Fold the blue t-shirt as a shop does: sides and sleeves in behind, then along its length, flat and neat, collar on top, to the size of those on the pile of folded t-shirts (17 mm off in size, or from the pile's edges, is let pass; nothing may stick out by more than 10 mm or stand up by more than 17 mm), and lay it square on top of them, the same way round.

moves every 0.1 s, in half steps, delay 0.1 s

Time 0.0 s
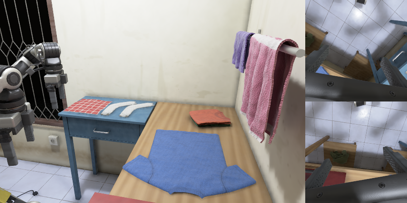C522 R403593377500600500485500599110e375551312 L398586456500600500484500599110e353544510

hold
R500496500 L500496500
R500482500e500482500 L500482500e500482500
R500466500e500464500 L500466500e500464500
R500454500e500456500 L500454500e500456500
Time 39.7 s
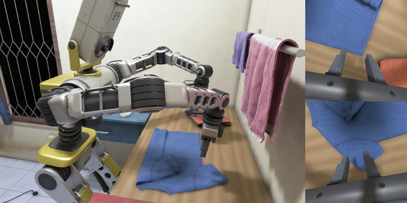C522 R544619413487599503529501596030e494548371 L549612485486599501506500600040e510548539

R511508497499526499500 L506514503503474497497
R513508496497528497500 L506516503501472496500
R514510497497530497500 L503516503500472497500
R514510497497532500500 L504518504501470499500
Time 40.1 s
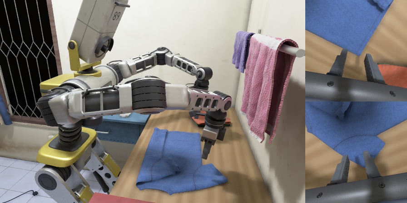C522 R547621413489599504547502588030e495548372 L550615486488599500487498599037e510549540

R514512497497534500500 L506518506503468497500
R515512495497534497500 L507518504503466497500
R515512495497534497500 L504518504503466497500e499498501
R515512495497534497500 L504518504501466496500e499498501
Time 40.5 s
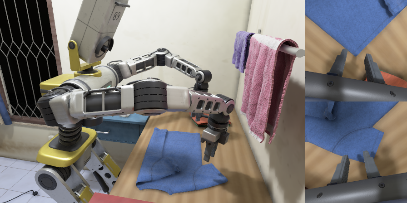C522 R550624412491600504568503573030e495550374 L551619487490599499463497593037e510550540

R515512495497536497500 L507518504501464496500e499498501
R517512497497536497500 L506518506503464497500e499506504
R517512497497536497503 L506518506503466497500e500506503
R515512495497536497500 L506518506500466497500e500506503
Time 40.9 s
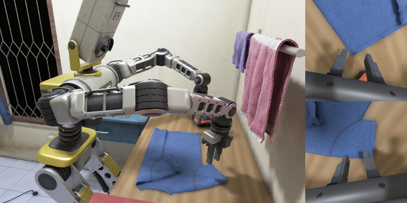C522 R554626411494600504586503552030e496551375 L552623488493600498439497579037e510550541

R515510495497534497500 L507518504501466496497e500502500
R515512495499534499500 L506520506503466497500
R515512495499534499500 L504518504503468497500
R514510494497532497500 L504516504503468497500
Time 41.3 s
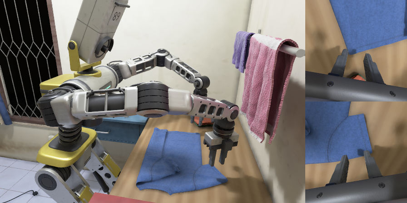C522 R557629410497600503596502527033e497553378 L553628489496600498420498560034e510551541

R513508496497530497500 L504516504501470499500
R511510497497528497500 L504516504500472497500
R511510497497526500500 L504514504501474496500
R511508497497526500500 L504512504501476499500
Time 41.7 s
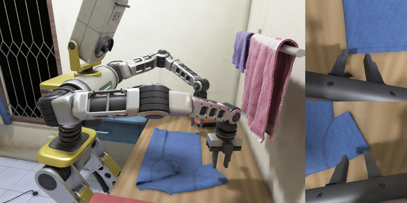C522 R560631409499600502600501503033e498555380 L554631490498600499408499540034e510552541

R511508497499524499500 L506512503501478499500
R510506498499520499500 L504510504501480499500
R507506498499516499500 L503508503501484499500
R504504499499510499500 L501506501501490499500
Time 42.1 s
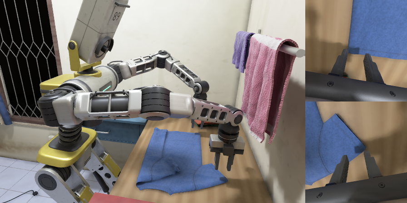C522 R563633408499600500599501485033e499557382 L555634491500600500403500524034e510553540

hold
hold
hold
hold
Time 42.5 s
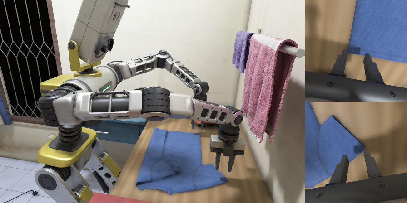C522 R563633408500600500598500480033e499558383 L556635491500600500402500519034e510553540

hold
hold
hold
hold
R499508501 L500506500
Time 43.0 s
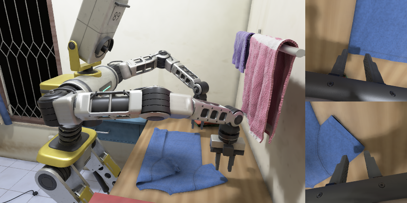C522 R563633408500600500598500481033e499558383 L556635491500600500402500519034e510553540

R499516501 L499514501
R499522501 L499520501
R500522503e500520497 L500522503
R499526504e500524497 L501524501
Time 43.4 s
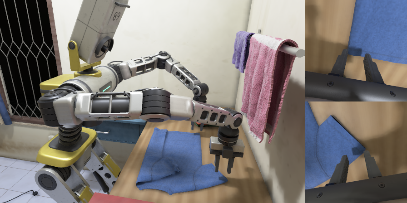C522 R563636408500600500598500481033e499559383 L555637491500600500402500519034e511554540

R499528501e503526500 L500526500
R500528503 L500524500
R500524503 L500522503e500524506
R499520501 L500520503e499522507
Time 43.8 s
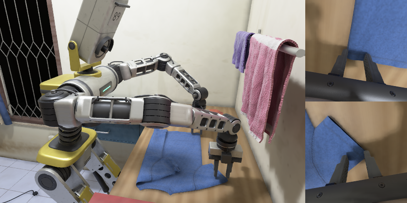C522 R563642409500600500598500481033e499565383 L556643491500600500402500519034e512557539

R499518501 L500516503e501508499
L500508500
R499504501500500500495 L500504500500500500494
R499506501 L497504500
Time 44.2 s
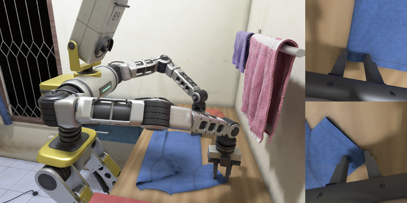C522 R562645409500600500598500481033e499567384 L556645492500600500402500519034e512559540

R496506501501500501494 L496504501500500500494
R493506502 L496504501
R493506502500500500494 L496506501500500500494
R493506502 L493504502
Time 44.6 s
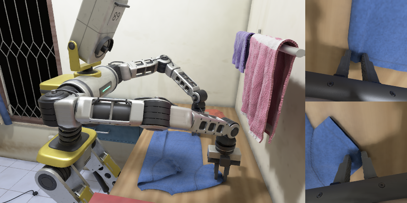C522 R562645409500600500598500481022e499566383 L555645492500600500402500519023e512559540

R493506502499500501494 L493504502500500500494
R493506502 L493506502
R493506502501500501497 L493506502499500501497
R492506500 L493504502
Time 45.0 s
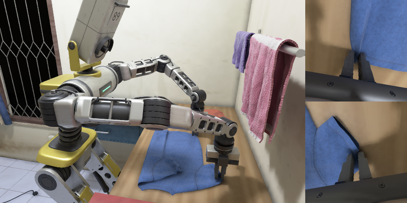C522 R561645410501600500598499481011e499565382 L554645492501600500402501519011e511559541

R493506499500500503495 L494506503500500500495
R493506502 L493506502
R493506502 L493504502
R494506500500500500500
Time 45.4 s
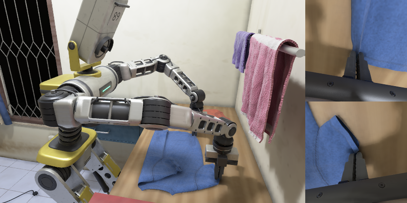C522 R560645410500600500598500480002e499565381 L553645492501600500402501519004e510559542

hold
hold
hold
R496484501499500496500 L497498503499500496500
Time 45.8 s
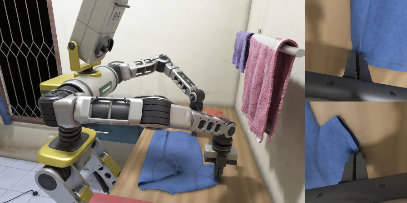C522 R560645410501600500598499480002e499564381 L553645492501600500402501519004e510559542

R493464502497500489500 L497490503498500490500
R492452500497500486500 L496486501498500487500
R484454502498500487500 L497486500497500486500
R482458502497500486500 L496488501497500486500
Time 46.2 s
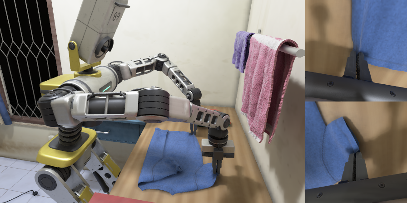C522 R558638410509600498598491481002e497557376 L552643493509600498402509519004e508558545

R477458503497500486500 L493488502497500486500e483502523
R472462506498500487500e481454476 L492488500497500486500e482508524
R469464506498500487500e481466473 L493490502497500486500e482508524
R466466506497500486500e480464478 L492490503497500486500
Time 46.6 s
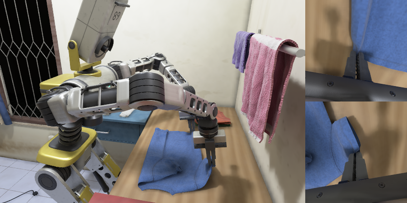C522 R552629411519598497596480481002e493545371 L550641493519598496404520519004e505558550

R462468508497500486500 L490490502497500486500
R459474508497500486500 L489492503497500486500
R456478508497500489500 L489492503497500486500
R455480509497500489500e480472489 L490492502497500486500
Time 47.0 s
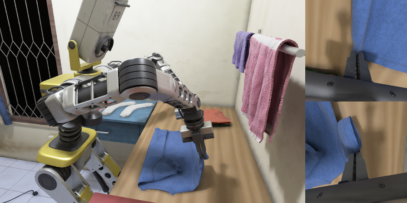C522 R544622413530595494593470481002e488536367 L548639493530595494406530518004e500558555

R452484509497500486500e483484483 L489494503498500487500
R452488509497500486500 L487496502500500486500
R452490509497500486500 L487496502498500484500
R449496509497500486500 L486498503497500486500
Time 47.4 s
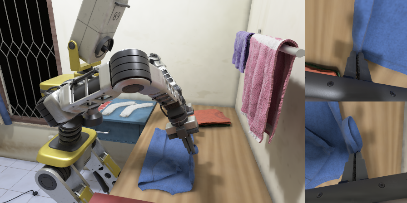C522 R533619415540591492590460482002e484531364 L546637494540591493410540518004e497559558

R449500509498500487500 L486498503497500486500
R452504509498500487500 L487500502497500486500e481522517
R454506511497500486500 L489500503497500486500
R455510509496500487500 L489500503497500486500
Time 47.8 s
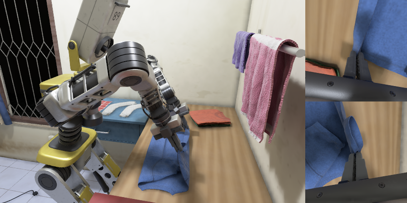C522 R522619417549587491585450483002e483527366 L543637494549587491415550517004e493563562

R456514508496500487500 L489500503497500486500
R458520506497500486500 L489502503497500486500
R462520508498500487500e521512539 L490502502498500487500
R477512506500502492500 L494502500498500493500
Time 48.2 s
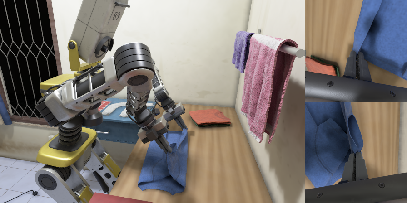C522 R512622419558581489579441485002e486529372 L540637495558581489421559516004e489566565

hold
hold
hold
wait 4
R494508500499498499500 L499502501498500493500
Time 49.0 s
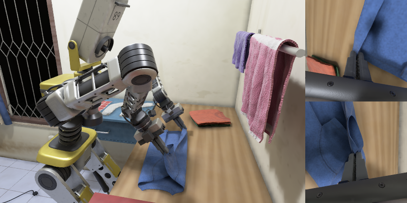C522 R511623420560579488578439484002e488529375 L540637495559580488422561515004e488566565

R487518502 L493502502498500490500
R483526503500500497500 L490504502498500493500
R482530505 L493504502
R482532505499500496500 L496506501e494508503
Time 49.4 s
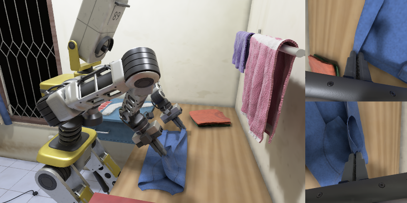C522 R508627420561579488577438485002e490533377 L538638495563577487425564515004e487567566

R480530503499500496500 L496506501e496512499
R483526503500500497500 L497506500e499510499
R486522503500500497500 L500504500
L500504500
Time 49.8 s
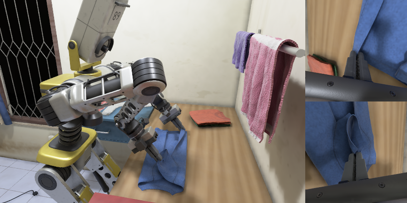C522 R504633421563577488576436485002e494540383 L538639495563576488425565515004e486569567

R497502500
hold
hold
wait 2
R501500501500500500512 L503498500500500500511
